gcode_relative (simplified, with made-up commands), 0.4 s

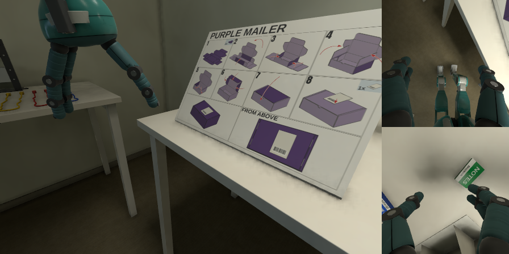R 579 -528 109, 0 -1 -100, -100 -1 0, 86, tips 0 -52 145, 12 51 147, -12 51 147. L 453 139 124, 10 -7 -99, 7 -99 8, 126, tips 0 75 146, 12 -74 147, -12 -74 147. Base. Head 0 24. Camera 192 0 197, 91 0 -41, 0 -100 0

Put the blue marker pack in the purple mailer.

T1 G91 G1 X0.0 Y0.0 Z0.0 A0.0 B0.0 C0.0 S86.8
M100 (base) 99.4 -44.1 6.9
